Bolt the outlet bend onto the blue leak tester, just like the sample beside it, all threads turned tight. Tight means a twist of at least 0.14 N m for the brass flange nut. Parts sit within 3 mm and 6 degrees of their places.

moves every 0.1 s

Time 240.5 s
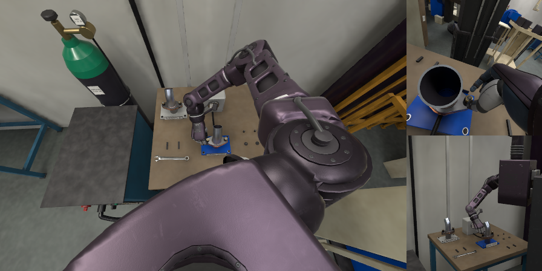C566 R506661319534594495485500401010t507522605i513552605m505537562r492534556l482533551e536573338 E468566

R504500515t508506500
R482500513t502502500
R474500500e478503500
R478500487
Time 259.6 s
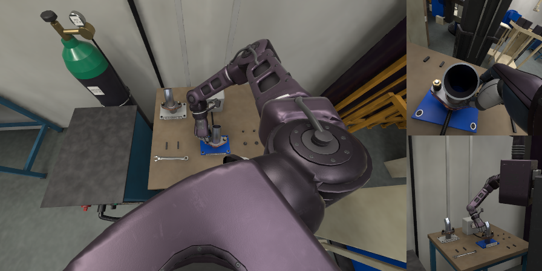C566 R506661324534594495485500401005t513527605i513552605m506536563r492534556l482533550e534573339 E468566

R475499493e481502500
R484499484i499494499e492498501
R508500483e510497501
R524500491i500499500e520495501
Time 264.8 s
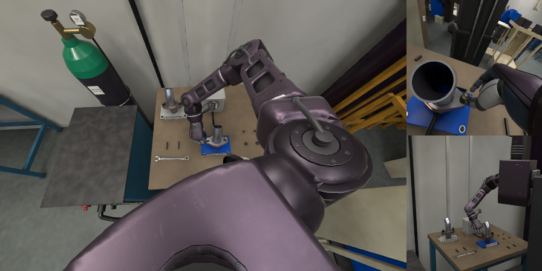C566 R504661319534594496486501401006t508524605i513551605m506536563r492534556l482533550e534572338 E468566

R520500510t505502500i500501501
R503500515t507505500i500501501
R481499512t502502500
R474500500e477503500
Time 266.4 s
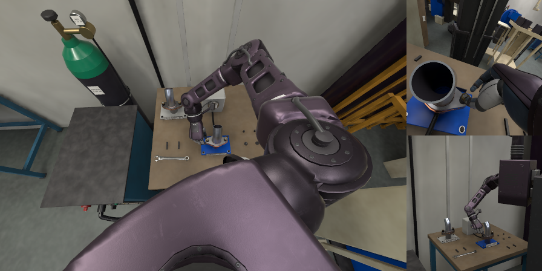C566 R503661319534594496486501401006t511525604i513552605m506536563r492534556l482533550e534572339 E468566

R509500504t504503500
R498499507t508507500
hold
Rt501501500
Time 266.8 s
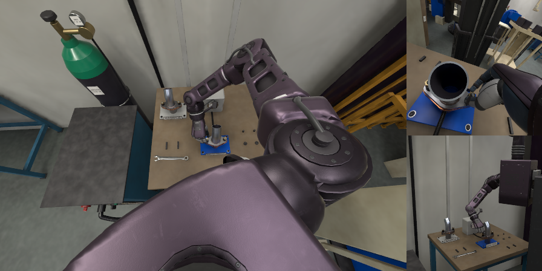C566 R504661322534594495486500401004t514527605i513552606m506536563r492534556l482533550e533572339 E468566

Rt499499500
hold
R500500499t499495500i500504500
Ri499505500
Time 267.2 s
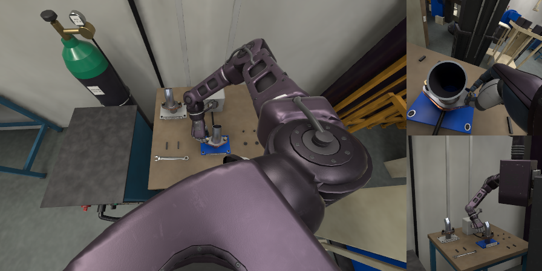C566 R504661321534594495485500401005t513526605i513552606m506536563r492534556l482533550e533572339 E468566

hold
Rt500499500i500502500
R499499499
R498495499500499500500i500499500
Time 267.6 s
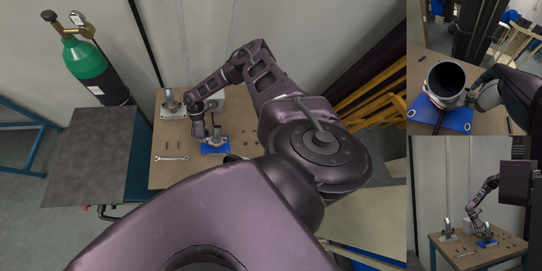C566 R504661322534594495486500401011t513522605i513557606m506536563r492534556l482533550e533572339 E468566

R497490499500497500500
R493486498500494500500
R489485498500492500500
R488486497500491500500
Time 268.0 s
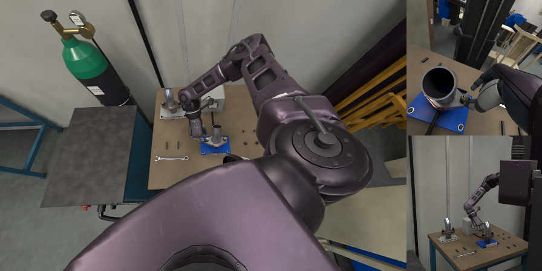C566 R501656321534594498494500400011t513522605i513556606m506536563r492534556l482533550e531570339 E468566

R489488498500491500500
R492491498500493499500
R494494498500496499500
R497497498500498500500
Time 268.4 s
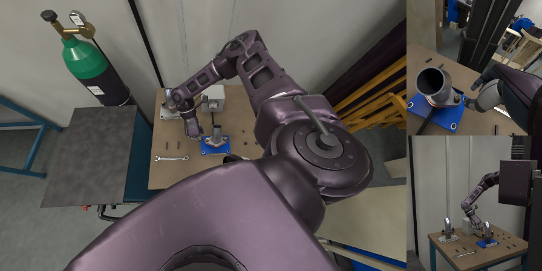C566 R499653321535594501502500400011t513522605i513556606m506536563r492534556l482533550e528568340 E468566

hold
hold
hold
R500501499500502500500e500498500
R502502499500505500500
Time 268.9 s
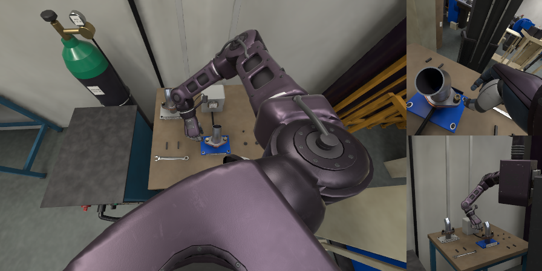C566 R498653321535594501502500400011t513522605i513556606m506536563r492534556l482533550e527568340 E468566

R504504500500509500500
R505506500500511500500
R506506500500512500500
R506506499500512500500
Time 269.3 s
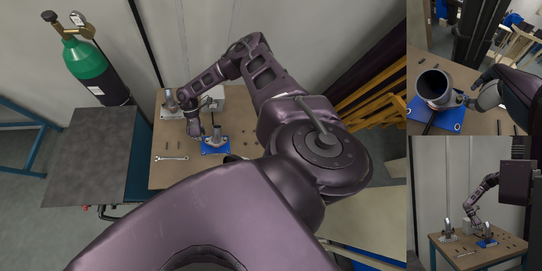C566 R500655321534594496488500401011t513522605i513556606m506536563r492534556l482533550e531569340 E468566

R505506499500511500500
R504505499501510500500
R504505499501510500500
R504505499500509500500
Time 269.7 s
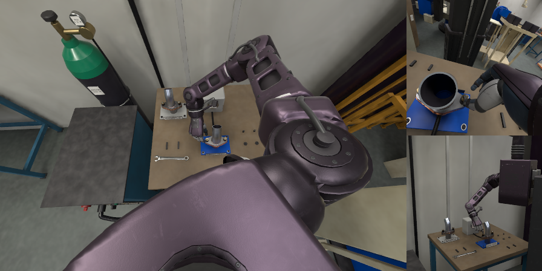C566 R502657321533594491474500403011t513522605i513556606m506536563r492534556l482533550e536570339 E468566

R504505500500507500500
R503506500500506500500
R502506499500505500500
R502507499500504500500
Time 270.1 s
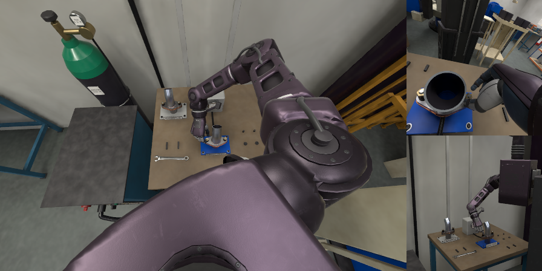C566 R504660321533594488465500406011t513522605i513556606m506536563r492534556l482533550e539572338 E468566

R501506499e499502500
R500506499
hold
hold
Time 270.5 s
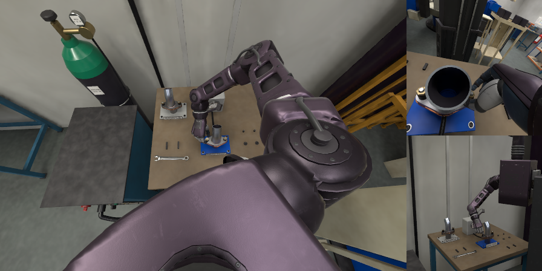C566 R504662321532594487463500407011t513522605i513556606m506536563r492534556l482533550e538573338 E468566

hold
Rt500506500i501494500
hold
Rt500506500i501494500
Ri500494500
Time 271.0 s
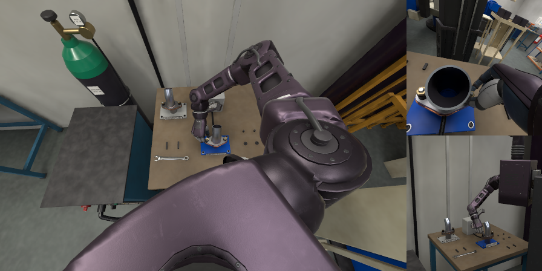C566 R504662321532594487464500407004t513527605i513551606m506536563r492534556l482533550e538573338 E468566

Rt500502499i500497499
Rt501513496i502487495m500500498r500500499l500500499
Rt502524490i504478489m500500497r500500497l501500498
Rt504530486i506473485
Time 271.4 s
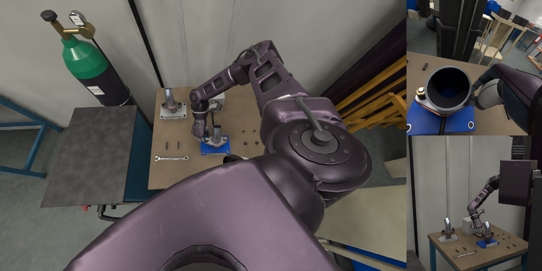C566 R504662321532594487464500407001t513529604i514548605m506537561r492534554l482533549e538573338 E468566

Rt503526488i504476487m500500497l501500498
Rt502517494i502484493m500500497r500500498l501500498
R499500499500501500500t502513495i502488495r500500498
R499500499500507500500m500500497r500500498l500500498
R500500499500512500500r500500498l500500498
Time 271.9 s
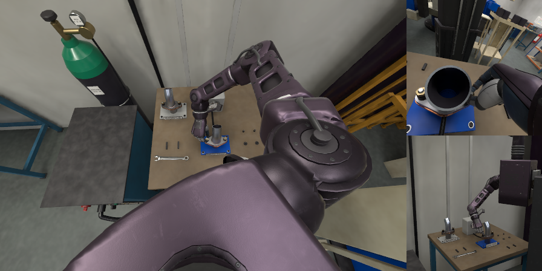C566 R504662321532594486461500408002t513528604i514549605m506537557r492534551l483533546e539573338 E468566

R500500499500515500500m500500497r500500498
R500500499500515500500
R500500500500516500500m500500498r500501498l500501498
R500500500500516500500
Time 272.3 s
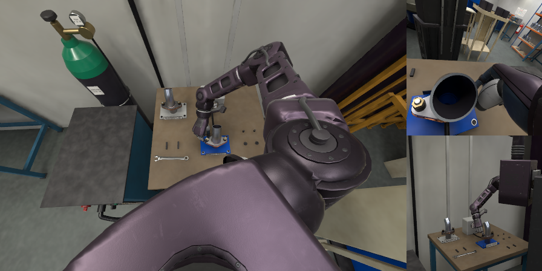C566 R504662321528594480442500418002t511528604i514548605m506537554r492534549l482533545e545573337 E468566

R500500500501516500500e514497498
R499500500501515500500t505513496m500501499r499501499l500501499
R499500500500510500500
Rt507515495i502486494
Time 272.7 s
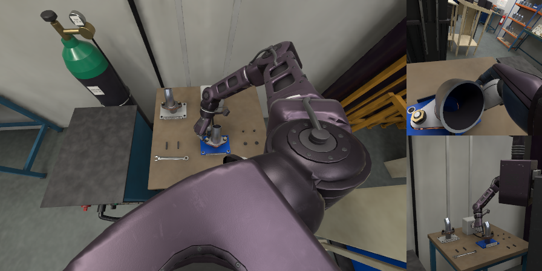C566 R504662322524594475428501431002t510529604i514549605m506538553r491535548l482534543e549572337 E468566

Rt507518494i502483493r500501499l500501500
Rt508521492i502480491
Rt509523490i503478489
Rt505512496i501488495
Rt500499500i500501500
Rt500498500i500502500r500499500
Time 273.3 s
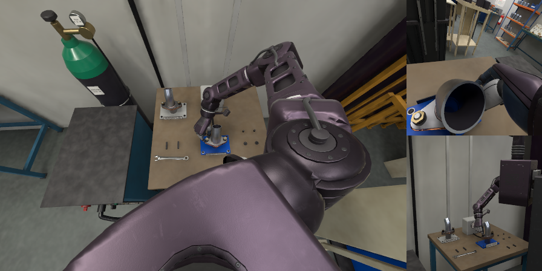C566 R504662322524594475427500431003t509528604i515550605m506538553r491536547l482535543e549572337 E468566

Rt500496500i500504500
Rt500496500i500504500
hold
Rt501498500i500502500m500499502r500500501l500499502
Rt502499501i499502500m500499506r500499503
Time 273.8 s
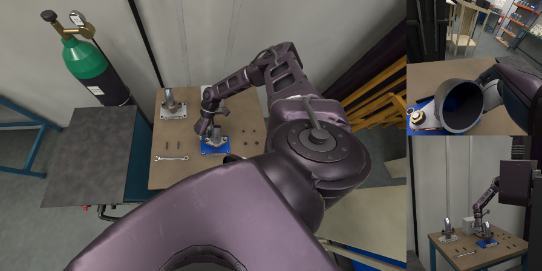C566 R504662322524594475427500431009t509524604i515554605m506537553r492535547l482535543e549572336 E468566

R500497498500499500500t503499501m500499507r500499506l501498505
R499494498500498500500i498501500l500499503
R498492499500495500500m500500504l500500503
R496492499500492500500r500500502l500500501
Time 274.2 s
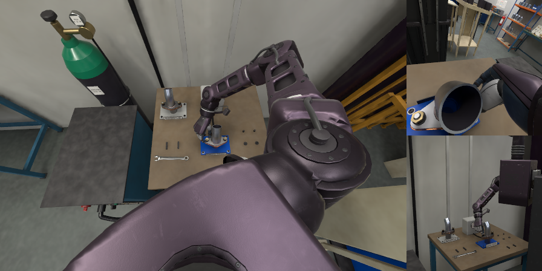C566 R504660321525594476430500429011t512522605i513556605m506536560r492534553l482533548e549571337 E468566

R495492499500488500500r500500502l500500501
R494492500500485500500l500500501
R494492500500483500500
R493493499500482500500r500500501l501500501e479494505
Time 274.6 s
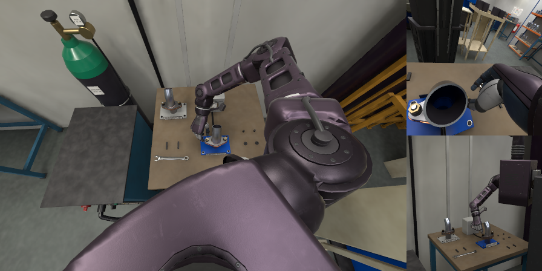C566 R502657322529594481445500417011t512522605i512556605m506536562r492534555l481533549e544570338 E468566

R493493499500482500500l501499501e479495504
R494493499500482500500e481496503
R494493499500483500500
R495494499501484500500
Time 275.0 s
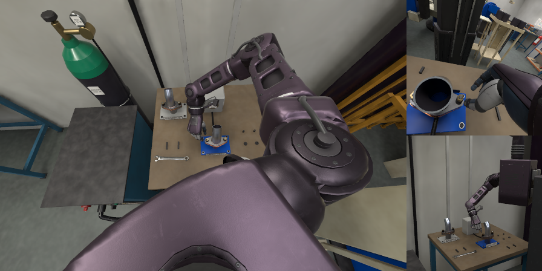C566 R500655322532594488467499406011t512522605i512556605m506536562r492534556l482533550e537569339 E468566

R495494499501487499500
R496495499500489499500
R497497498500492500500
R498498499500494500500
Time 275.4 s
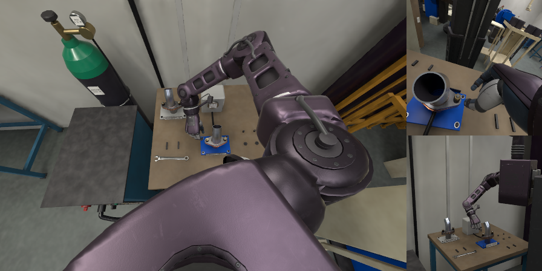C566 R499653322534594494482500402011t512522605i512556605m506536562r492534556l482532550e532568340 E468566

hold
hold
hold
R497493499t500489500i500511500
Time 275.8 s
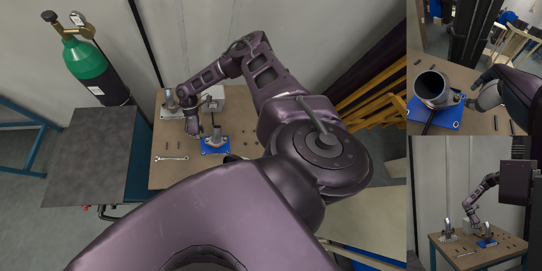C566 R498653322534594495485500401011t512522605i512556605m506536562r492534556l482532550e531568340 E468566

R494487499t501477500i500523500
R490479500t500477500i500522500
R487474500t500485499e495482504
R485470501t500494499e494481504
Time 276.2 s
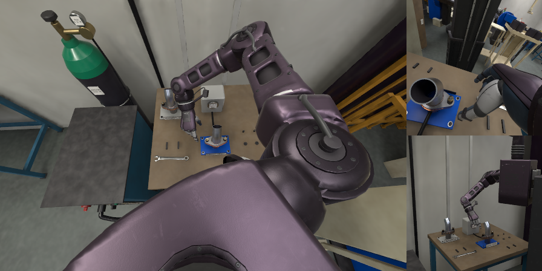C566 R494644323534594495485500401046t512499605i512580606m506536562r492534556l482532550e530564341 E468566

R484469501
R486473501
R490478500
R492484500
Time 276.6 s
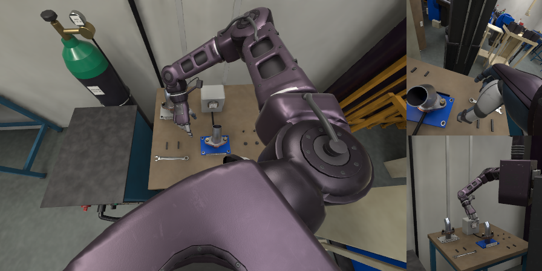C566 R489634324534594495485500401048t513498604i512580606m506536562r492534556l482532550e529558342 E468566

R495489499
R497494499
hold
R499499499
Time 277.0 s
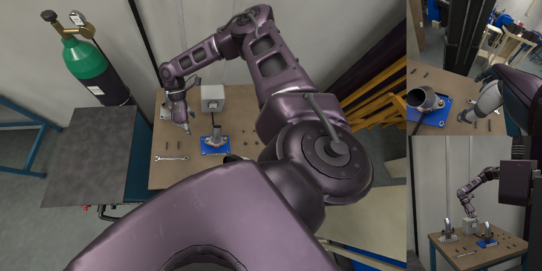C566 R488632324534594495485500401048t513498604i512580606m506536562r492534556l482532550e529556342 E468566

hold
hold
hold
hold
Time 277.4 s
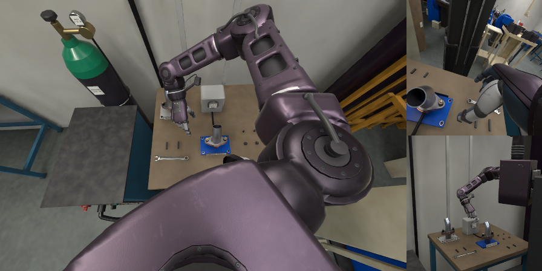C566 R488632324534594495485500401048t513498604i512580606m506536562r492534556l482532550e529556342 E468566

hold
hold
hold
hold
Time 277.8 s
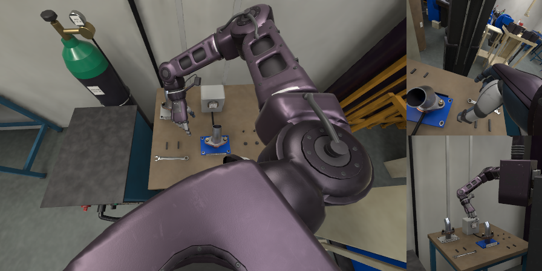C566 R488632324534594495485500401048t513498604i512580606m506536562r492534556l482532550e529556342 E468566

done
